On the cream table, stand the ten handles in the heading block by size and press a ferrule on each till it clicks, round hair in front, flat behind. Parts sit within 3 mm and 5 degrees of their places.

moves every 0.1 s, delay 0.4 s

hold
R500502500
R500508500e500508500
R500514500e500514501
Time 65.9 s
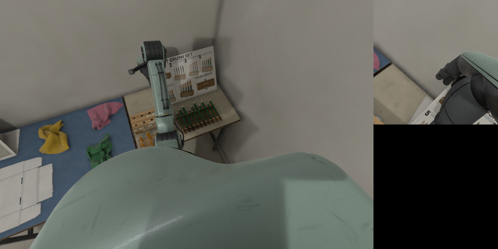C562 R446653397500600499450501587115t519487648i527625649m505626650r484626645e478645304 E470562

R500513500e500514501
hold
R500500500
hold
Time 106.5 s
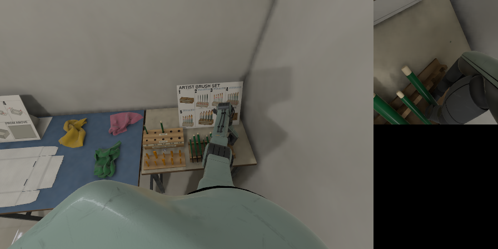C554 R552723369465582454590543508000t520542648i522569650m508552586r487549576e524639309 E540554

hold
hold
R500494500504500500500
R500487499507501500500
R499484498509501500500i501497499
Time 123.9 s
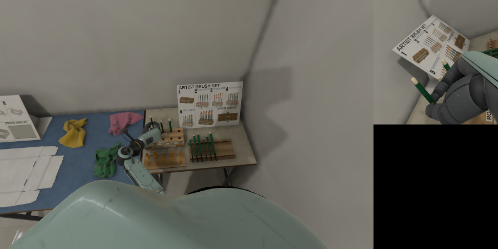C554 R446688383483541589598503518000t520545648i522568650m508554576r487552567e485664261 E540554

R500513499
R500509499t501506498i501494498
Rt500502499i500498499
Rt501500500i500501500
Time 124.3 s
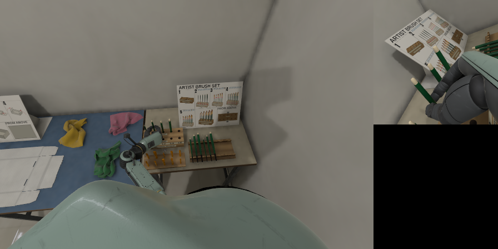C554 R446699383483541590598503517000t520545648i522568650m508554576r487552567e484663262 E540554

Rt501500500
Rt501499500i500501500
R501500500t500499500i500501500
Rt500497500i499503500
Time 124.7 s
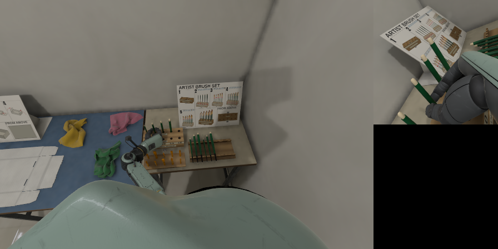C554 R446702382483541590598503518000t519544648i522568650m508554576r487552567e483663263 E540554

R500500500t500497500i499504500
Rt500497500m500499503r500498503
Rm500497505r500497507
R500499499m500499508r500497508
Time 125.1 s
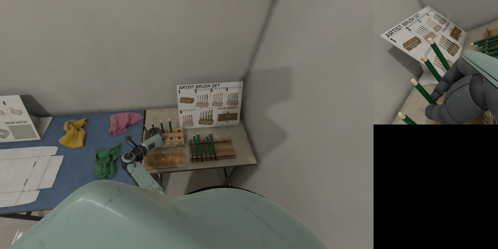C554 R446702383483541589598503517001t520542648i522570650m508554576r487552567e483663263 E540554

R501496493t500499500r500499507
R503491486499499500500m500500504r500500505
R505485478496499500500m500500503r500500504
R506478472493499501500m500500503
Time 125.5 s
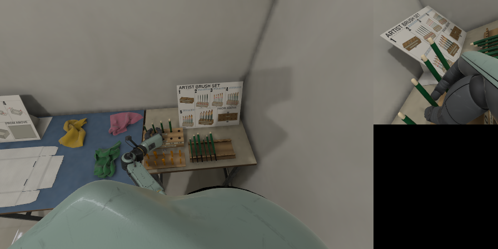C554 R446702382483541589598503518005t520539648i521574650m508552580r487549572e483663263 E540554

R508477471489498501500m500500503
R511478475485497501500m500500503
R520485482483497501500m500501502
R529493487483497501500
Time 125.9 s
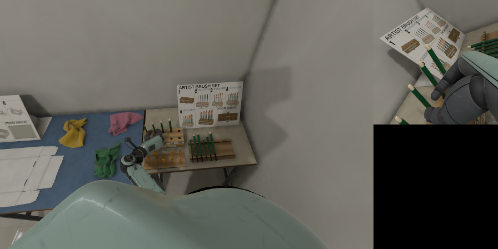C554 R448697375482545587598504518006t520538648i521574650m508552586r487549579e490665255 E540554

R538500492484496501500
R545505496484496501500
R548508498483497501500
R549509499483497501500
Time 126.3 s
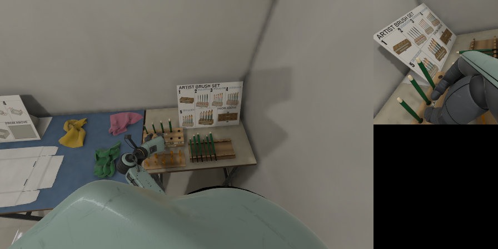C554 R454690364477563574597511521006t520538648i521574650m508552589r487549580e496667249 E540554

R549510499483497500500
R550510499483497500500
R550510499483498500500
R550510500483498500500
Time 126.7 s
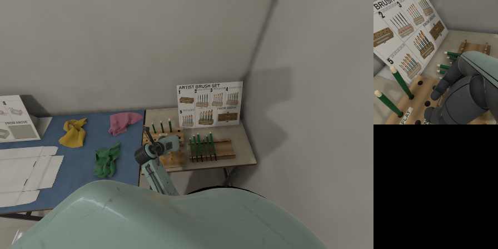C554 R474693362471579554595519523006t520538648i521574650m508553589r487549580e501667247 E540554

R550510500483497500500
R549510500483497500500
R549511500483497500500
R549512500483497500500
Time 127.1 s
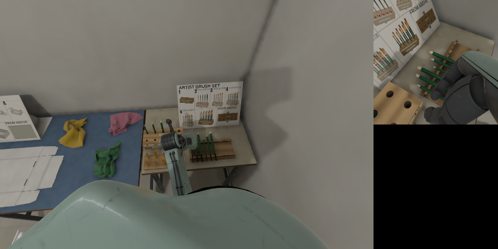C554 R496698360468590530594526522006t520538648i521574650m508553589r487549580e502667253 E540554

R547512502483497500500
R544512504483497500500
R536513508484497500500
R528513512485497500500
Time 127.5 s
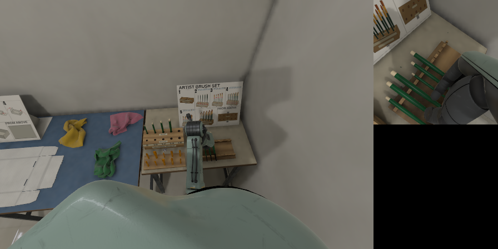C554 R518703359465594504592534519006t520538648i521574650m508553589r487549580e506664266 E540554

R519512514486497500500
R511512516488498499500
R506512517490498499500
R503510517491498500500
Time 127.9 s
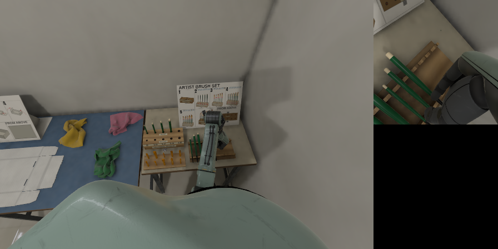C554 R535709360463591479590540514006t520538648i521574650m508553589r487549580e513658283 E540554

R501509516492498500500
R500507513495498500500
R500504506498499499500
hold
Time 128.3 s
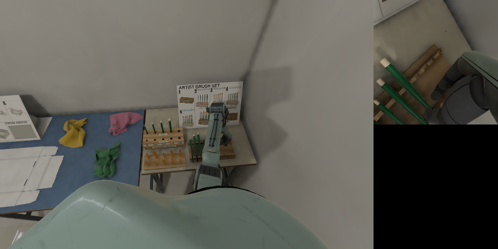C554 R540714366464584461590543510006t520538648i521574650m508553589r487549580e516648299 E540554

hold
R499504498
R497509498
R497512498
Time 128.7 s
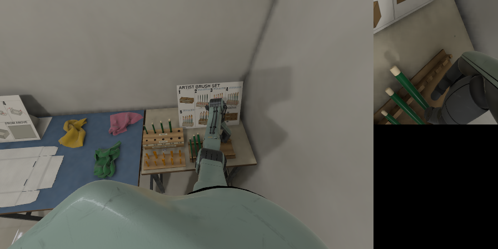C554 R540716370465581454589544508006t520538648i521574650m508553589r487549580e517643306 E540554

R497512497
R498510497
R499507498
R499503499
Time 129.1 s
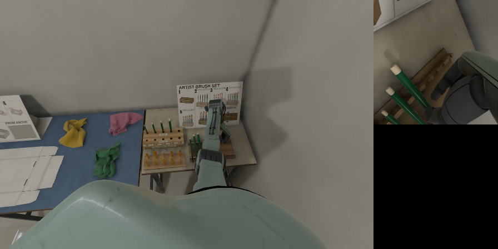C554 R539719369465582454590543509006t520538648i521574650m508553589r487549580e517643306 E540554

hold
hold
Rt500500501i500498500
Rt500503500i500495500
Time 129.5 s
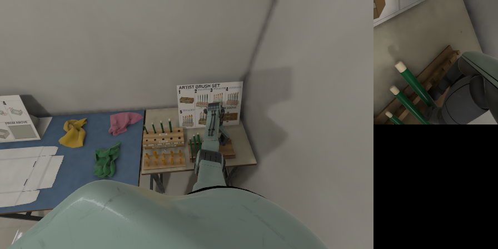C554 R539723369465582454590543509006t519539648i521574650m508553589r487549580e516644305 E540554

R499501499t500504500
Rt501499500i501495500
R500501500t501502500i501497499
Rt501505499i501493498m500500498r500500498
